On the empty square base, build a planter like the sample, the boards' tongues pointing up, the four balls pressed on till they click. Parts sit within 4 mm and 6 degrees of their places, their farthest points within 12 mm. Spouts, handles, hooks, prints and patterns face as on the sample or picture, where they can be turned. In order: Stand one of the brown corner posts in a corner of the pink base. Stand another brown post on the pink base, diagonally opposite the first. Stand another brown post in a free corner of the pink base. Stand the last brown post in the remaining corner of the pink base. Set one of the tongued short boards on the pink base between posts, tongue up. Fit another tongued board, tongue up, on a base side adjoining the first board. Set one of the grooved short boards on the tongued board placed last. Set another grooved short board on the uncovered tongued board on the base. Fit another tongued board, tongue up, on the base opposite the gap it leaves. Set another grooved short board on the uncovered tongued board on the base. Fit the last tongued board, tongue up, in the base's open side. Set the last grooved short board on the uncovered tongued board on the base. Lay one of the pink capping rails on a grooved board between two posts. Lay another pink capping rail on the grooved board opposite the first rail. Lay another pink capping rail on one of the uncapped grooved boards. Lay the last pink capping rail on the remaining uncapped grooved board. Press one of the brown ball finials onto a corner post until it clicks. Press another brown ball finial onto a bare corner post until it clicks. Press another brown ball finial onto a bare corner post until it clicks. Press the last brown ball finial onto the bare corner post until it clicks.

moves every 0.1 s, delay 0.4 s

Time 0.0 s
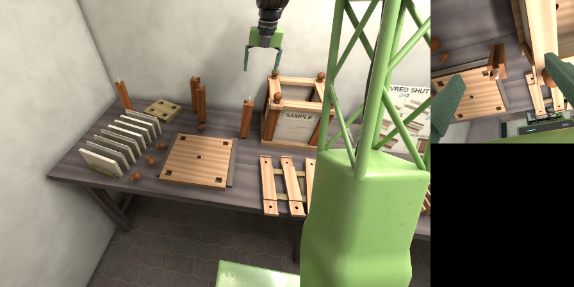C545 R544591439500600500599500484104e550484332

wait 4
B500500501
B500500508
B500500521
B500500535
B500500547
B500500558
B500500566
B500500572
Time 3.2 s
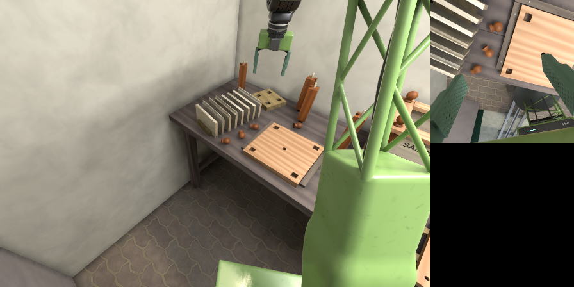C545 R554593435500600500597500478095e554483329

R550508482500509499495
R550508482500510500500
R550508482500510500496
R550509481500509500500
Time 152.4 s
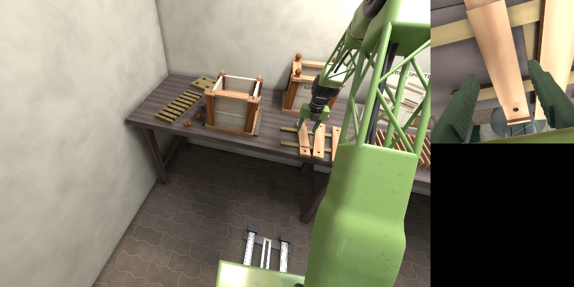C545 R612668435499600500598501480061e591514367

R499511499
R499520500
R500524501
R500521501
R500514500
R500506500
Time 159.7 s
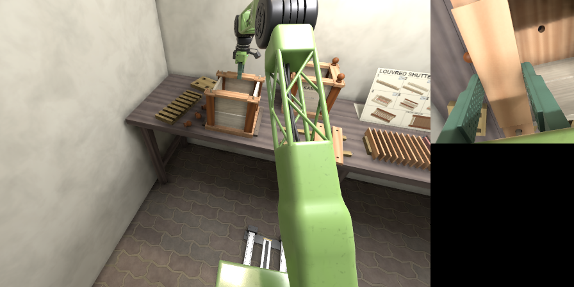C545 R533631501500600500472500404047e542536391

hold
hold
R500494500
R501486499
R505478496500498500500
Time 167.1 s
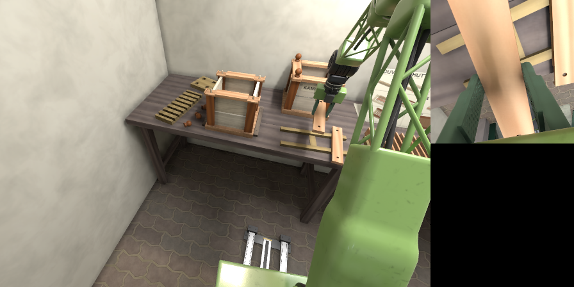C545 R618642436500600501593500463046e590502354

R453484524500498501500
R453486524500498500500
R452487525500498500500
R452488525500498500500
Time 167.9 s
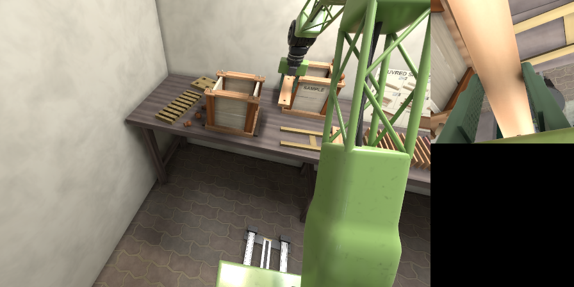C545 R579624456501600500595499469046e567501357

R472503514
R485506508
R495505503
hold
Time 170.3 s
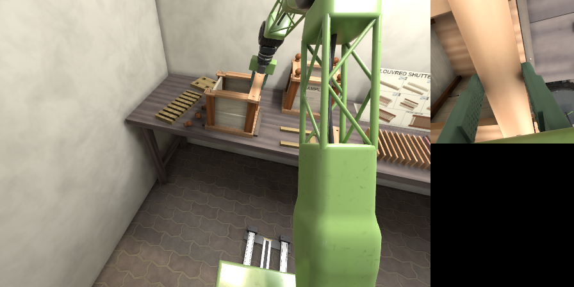C545 R550629470490599503596510473046e555509368

R500503500498500494500
R500503500499500496500
R500503500
hold
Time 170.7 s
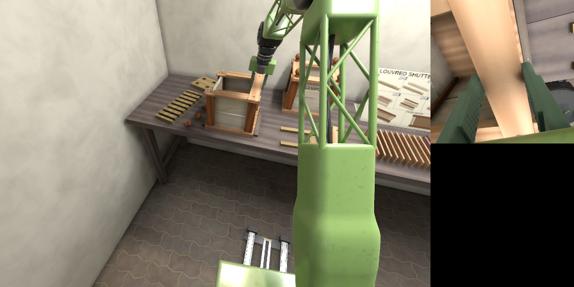C545 R550630470494600502596506473046e554510368

hold
R500503501500500500518
hold
hold
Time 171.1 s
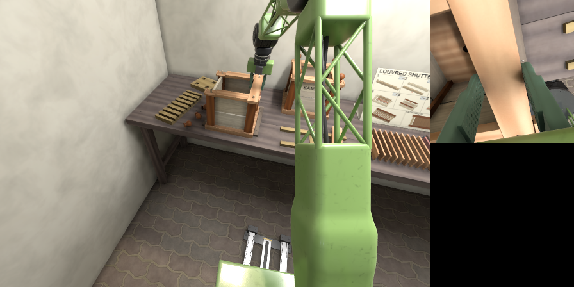C545 R550631470500600500596500473046e552511369

hold
hold
hold
hold
hold
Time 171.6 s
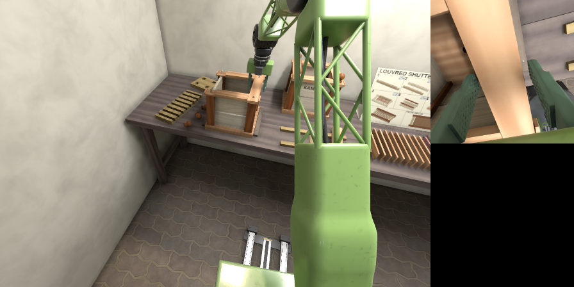C545 R550632470500600500596500473064e552511370

R500493500
R501485499
R504474497
R510470495
R522478489500501500500
R534493483
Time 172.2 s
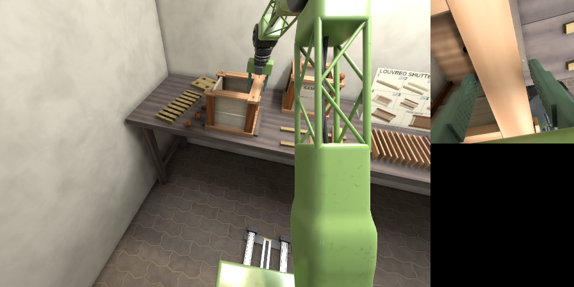C545 R550631470500600500596500473064e552511369

R542509480500502500500
R544518479
R545523478500501500500
R545524478500501500500
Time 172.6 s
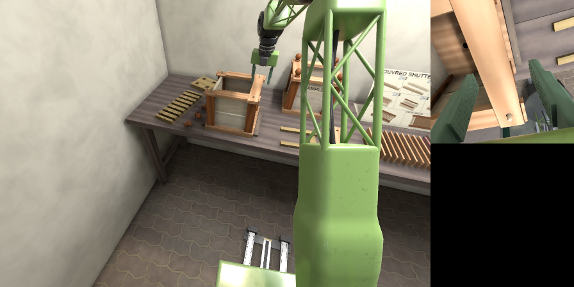C545 R555620468500600500596500472064e555506364

R545525478500502499500
R545524478499502499500
R545524477499502500500
R546525477500502500497
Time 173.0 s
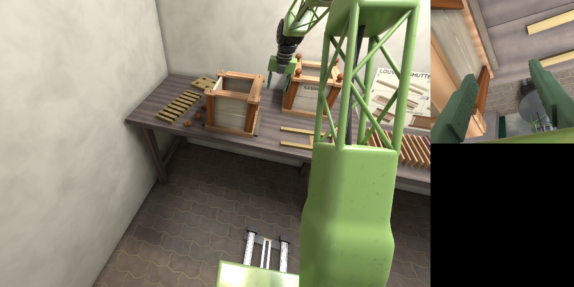C545 R574626459500600501596500470064e565503360

R545525478
R545524478500501500500
R545524478500502500500
R545524478
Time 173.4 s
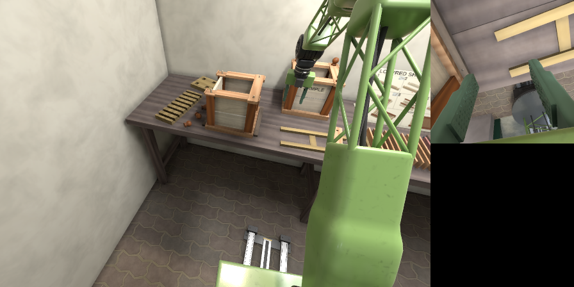C545 R593637449500600500595500468064e576504359

R545525478500501499500
R546525478499502499500
R545524478
R544524478500501500500
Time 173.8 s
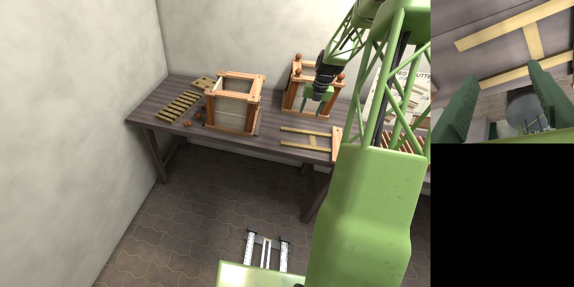C545 R613647440500600501594501466061e588506358

R542523479500501500500
R537520482500502500500
R526515487
R517509491
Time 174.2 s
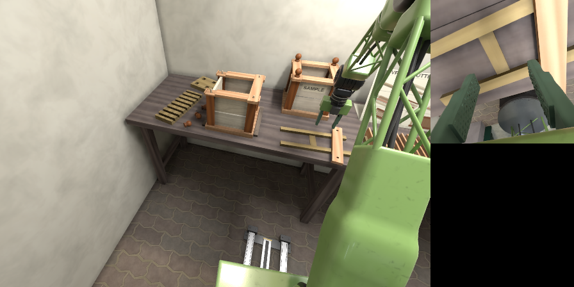C545 R633658430500600500593500464061e601510359

R508504496
hold
hold
hold
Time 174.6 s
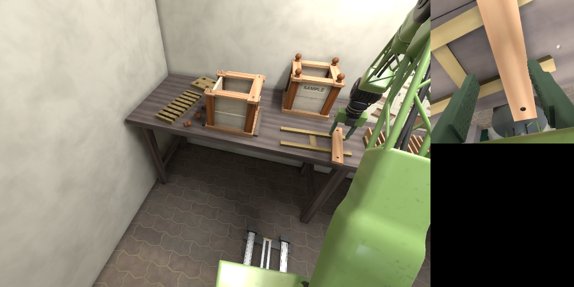C545 R648667423499600500592501462061e613515358

R500505500
R499511500
R499520500
R499524500
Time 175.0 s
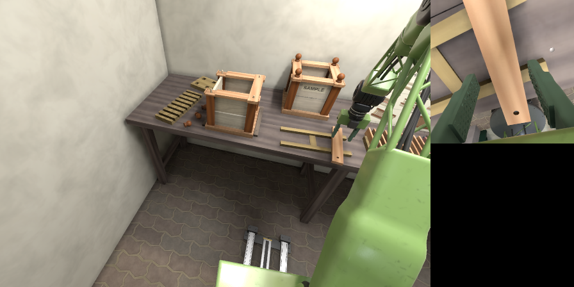C545 R650668422500600500592500462061e615515358

R500522500
R500514501
R500507500
hold
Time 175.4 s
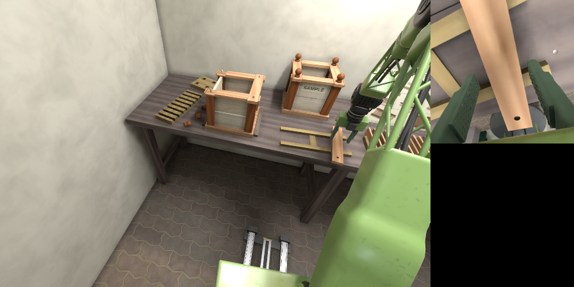C545 R650672422500600500592500462061e616518360

hold
R500499500500500500471
hold
hold
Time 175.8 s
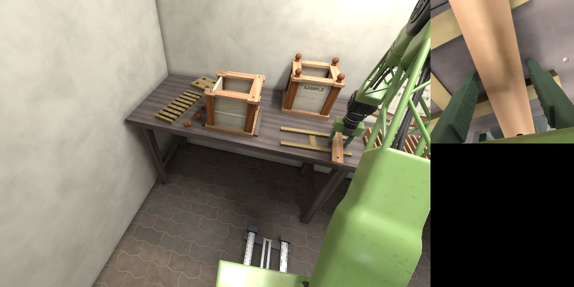C545 R650680422500600500592500462061e617522363

hold
hold
hold
hold
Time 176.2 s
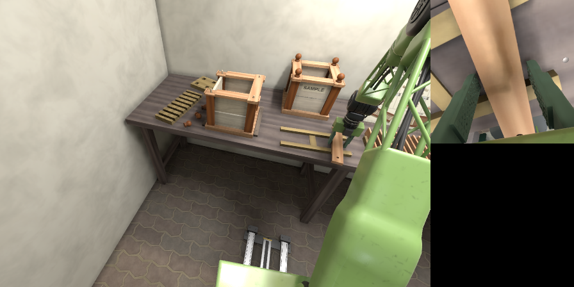C545 R650679422500600500592500462054e617522363

hold
R500494500
R500486500
R498473500500501500500
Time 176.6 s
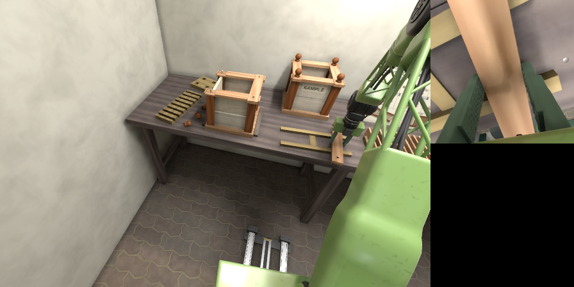C545 R650679422500600500592500462046e617522363

R495462501500503500500
R490452501500507500500
R485450502500510500500
R481450502500512500500
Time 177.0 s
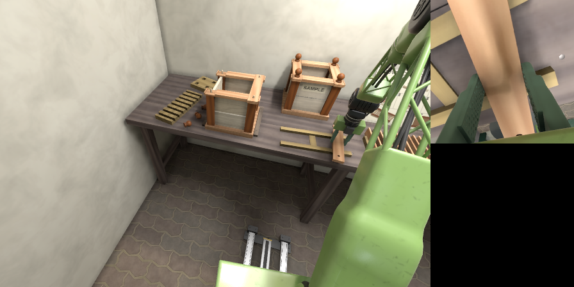C545 R650675422500600500592500462046e617520362

R479450502500514500500
R477451502500515500500
R476452503500515500500
R476452503500516501500
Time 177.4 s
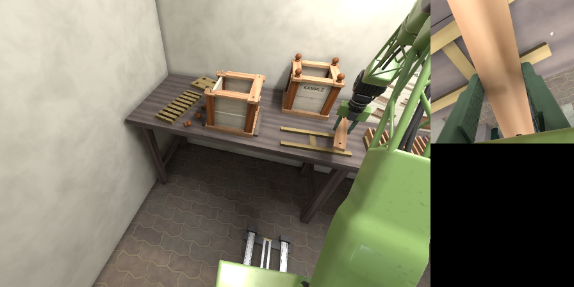C545 R645655423500600500587500451046e609509354

R475453503500516501500
R477457503499515500500
R480464502499513500500
R486474502500509500500
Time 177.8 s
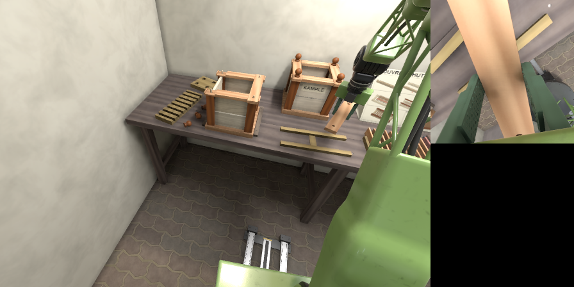C545 R635634423500600500574500433046e598498344

R491484501500506500500
R496494501
R499498500
hold
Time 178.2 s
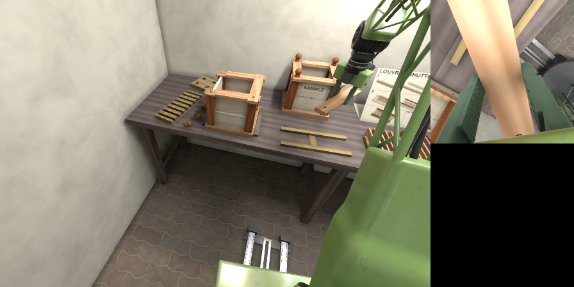C545 R626617424500600500558500419046e589490336

hold
B501500501
B504500506
B510499517
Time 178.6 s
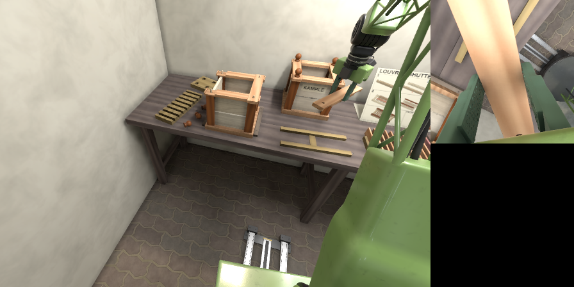C545 R624614425500600500555499417046e587489334

B517497530
B524496542
B530495552
B535493561
B538490568
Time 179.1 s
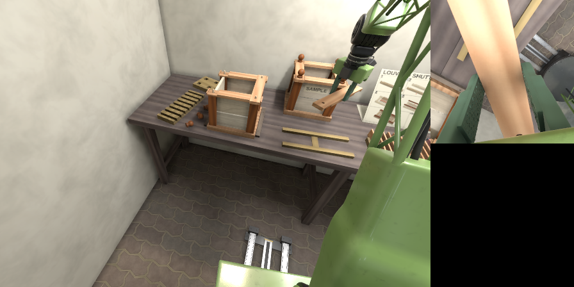C545 R624614425500600500555500417046e587489334

B541487573
B543485576
B543482577
R500500500 B540480576
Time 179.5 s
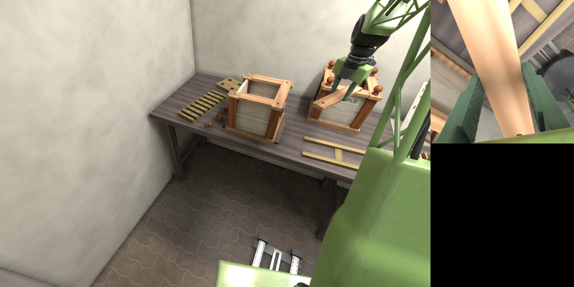C545 R624614425500600500555499417046e587489334

B537479573
B533478567
B529479560
R500499499501500501500 B523481552
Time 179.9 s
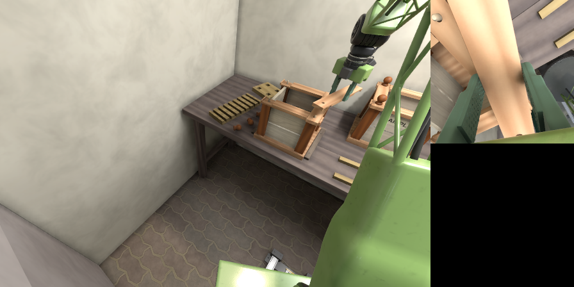C545 R624614425501600499555499417046e587489334

R499500500 B517484542
B512489530
B507493518
hold
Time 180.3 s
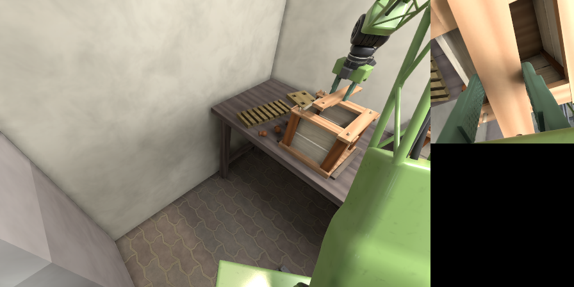C545 R624614425501600499555499417046e587489334

hold
hold
hold
hold
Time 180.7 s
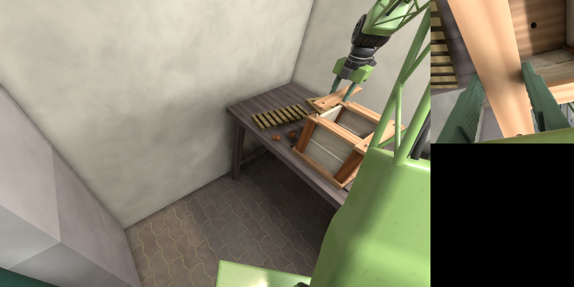C545 R624614424500600500555500417046e588489334

R500503501
R500507501
R500513502
R501516501
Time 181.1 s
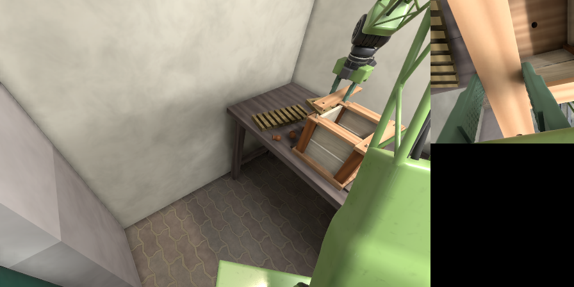C545 R624614425500600500555500417046e588489334

R501514501
R500509500
hold
R500501500
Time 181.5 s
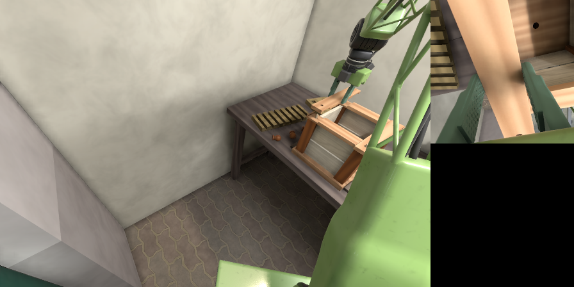C545 R624618425500600500555500417046e588490335

hold
hold
hold
hold
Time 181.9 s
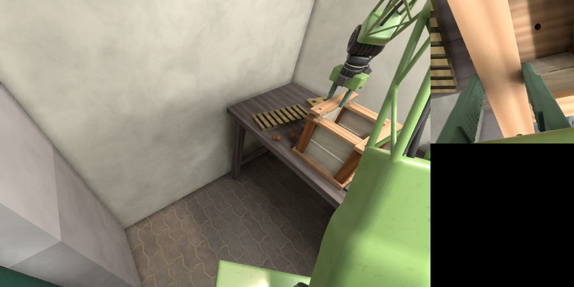C545 R624621425500600500555500417046e589491337

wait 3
R500503499497500498500
R501507499495500497500
R501510500494500496500
R501509499495500496500
R500509499497500498500
R500508499
R500507500
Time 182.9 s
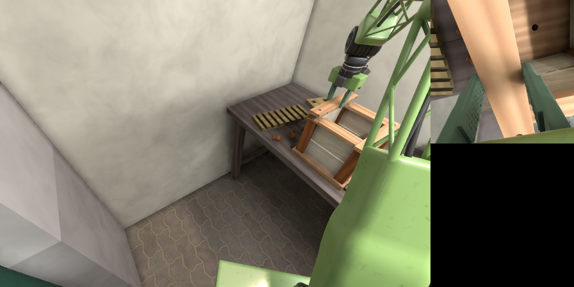C545 R624623425502600497555496417046e589492339

R500507499
R500505499
R500504499
R501504500
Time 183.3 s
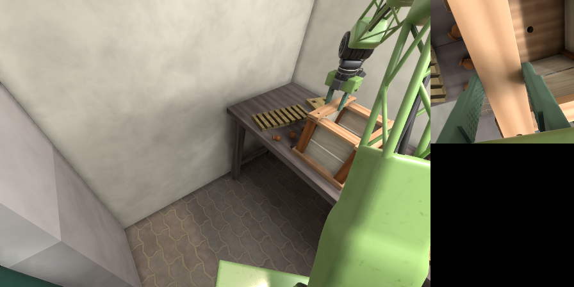C545 R625627425505600492555490417046e589495343

R501505500
R500505501
R499505501502500500500
R499506501504500501500
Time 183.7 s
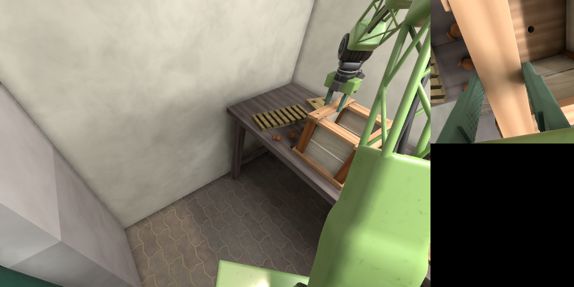C545 R625628425505599491555490417046e589495344

R499507501506500503500
R499509501506500504500
R500510501506500504500
R500511500505500503500
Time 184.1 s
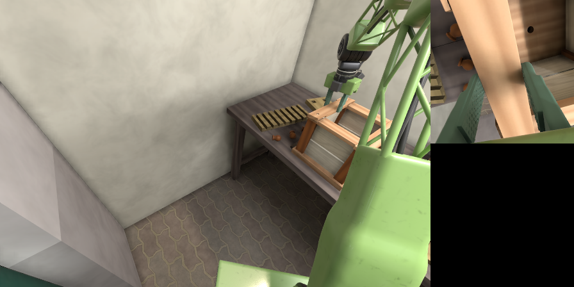C545 R625628425505599491555490417046e589496344

R499512500
hold
hold
R499506500
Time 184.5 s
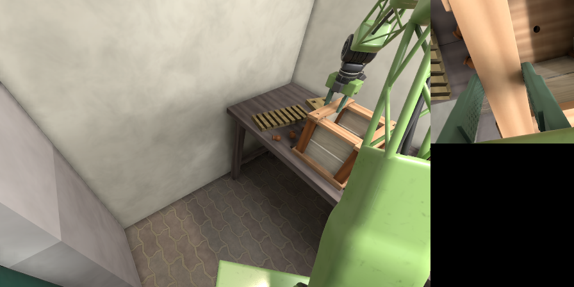C545 R625628425502600498556497417046e590494342

R499501500
R499494500
R500488500
R500485499
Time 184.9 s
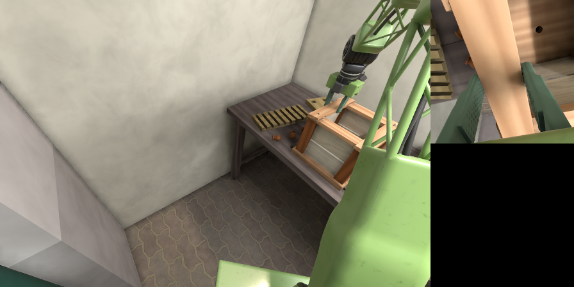C545 R625629425501600499556499417046e590494342

R500488500
R500493500
hold
hold
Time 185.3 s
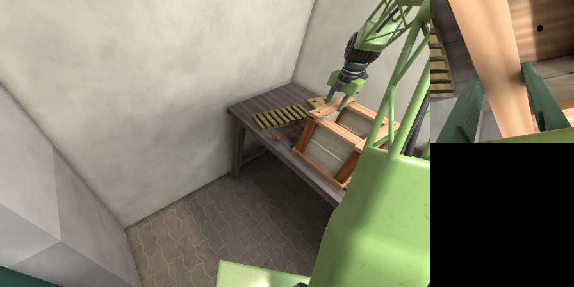C545 R624626425500600500556500417046e590493339

hold
R500502500501500498500
R500504501502500496500
R500506500500500496500
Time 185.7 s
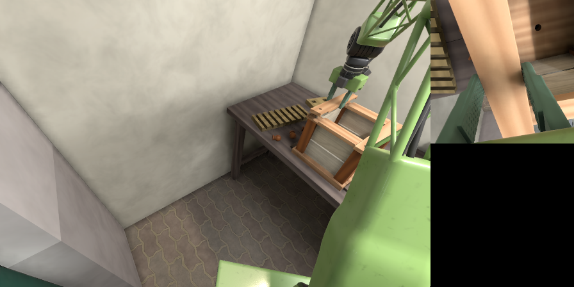C545 R624623425500600500556500417046e589492338

R501508499497500496500
R501509500
R500508500
R501507499499500500500
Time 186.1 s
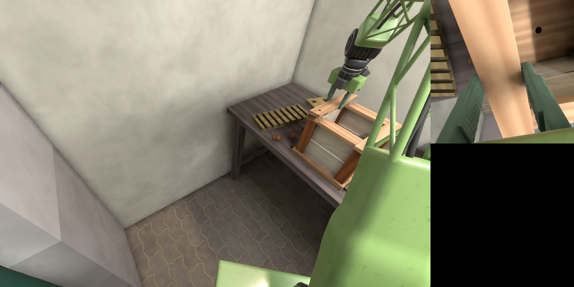C545 R624624425503600502556500417046e589491338

R500507500
R500507499
hold
R500504500
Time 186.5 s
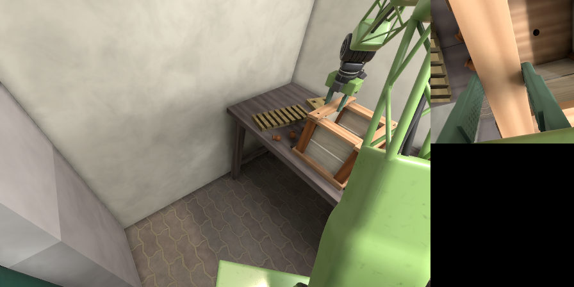C545 R624627425506600499555496417046e588493340

R501504500
R500505501501500500500
R499505501502500501500
R499506502504500502500
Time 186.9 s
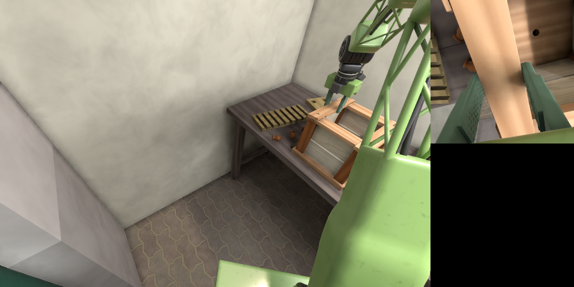C545 R625629425506600498555495417046e588494341

R499507502506500503500
R499509501506500504500
R499510500506500504500
R499512500505500503500
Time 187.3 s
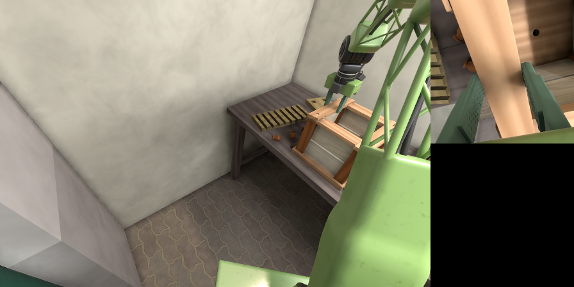C545 R625629425506600499555496417046e589494342

R499513500
R499514500
hold
hold
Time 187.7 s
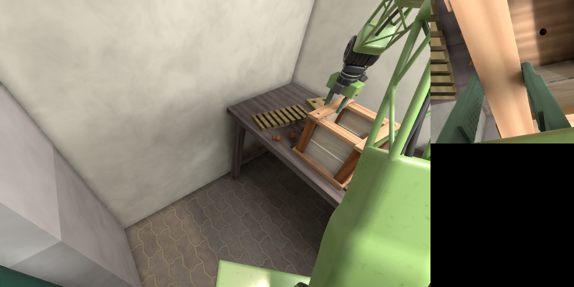C545 R625628426502600506555504417046e590493339

R499508500
R499503500
R499496500
R499489500
R500486499
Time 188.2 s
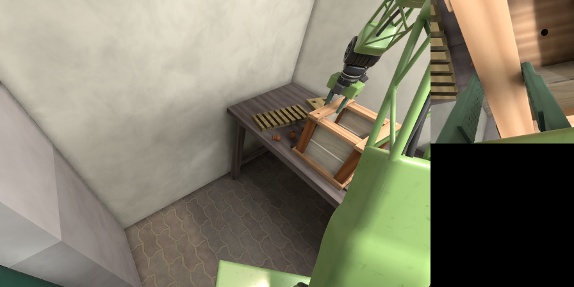C545 R625628426502600506555504417046e590492339

R500488500
R500493500
hold
hold
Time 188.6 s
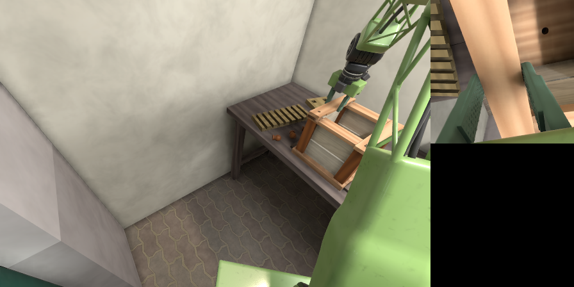C545 R624625425500600507555506417046e589491337

hold
hold
hold
R500502501499500496500
R501503501499500492500
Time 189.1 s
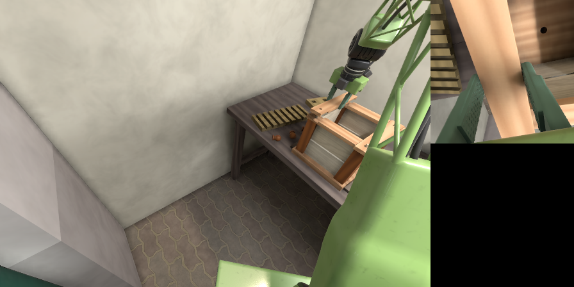C545 R624623425501600507555506417046e589490335

R500506500497500493500
R501508499496500495500
R502510500497500497500
R500508500
R500506499
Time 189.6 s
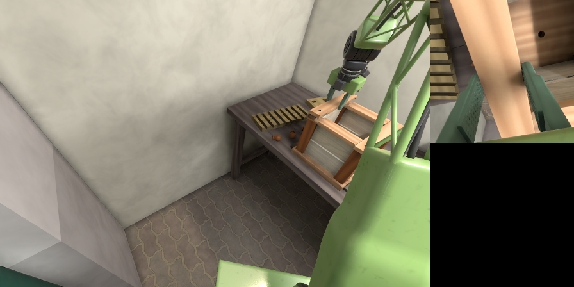C545 R624624425507600506556501417046e587490336

R500506500
R500505499
hold
R500504500
